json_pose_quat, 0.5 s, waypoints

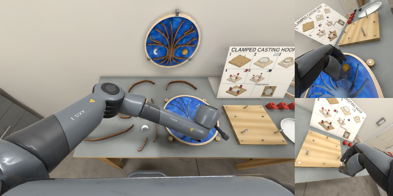R 250 -600 149, 0 0 -100, 86 -50 0, 15, tips 17 31 124, 25 63 124, 6 63 124, -13 41 66. L 380 -325 41, 2 -7 -100, -63 77 -7, 38, tips 17 -20 124, 26 -74 125, 6 -74 125, -13 -40 67. Base. Camera 124 -2 610, 59 -1 -81, -2 -100 0
{"right": {"position": [0.250, -0.600, 0.149], "rotation": [0.002, -0.867, -0.498, 0.000], "gripper": 0.015, "thumb": [0.017, 0.031, 0.124], "index": [0.025, 0.063, 0.124], "middle": [0.006, 0.063, 0.124], "ring": [-0.013, 0.041, 0.066]}, "left": {"position": [0.380, -0.325, 0.041], "rotation": [0.002, 0.335, -0.942, 0.035], "gripper": 0.038, "thumb": [0.017, -0.020, 0.124], "index": [0.026, -0.074, 0.125], "middle": [0.006, -0.074, 0.125], "ring": [-0.013, -0.040, 0.067]}, "base": [0.000, 0.000, 0.000]}

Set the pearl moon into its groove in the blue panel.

{"right": {"position": [0.250, -0.599, 0.149], "thumb": [0.017, 0.030, 0.124]}, "left": {"position": [0.380, -0.324, 0.058], "rotation": [0.001, 0.335, -0.942, 0.035], "thumb": [0.017, -0.019, 0.124], "ring": [-0.013, -0.040, 0.066]}, "base": [0.000, 0.000, 0.001]}
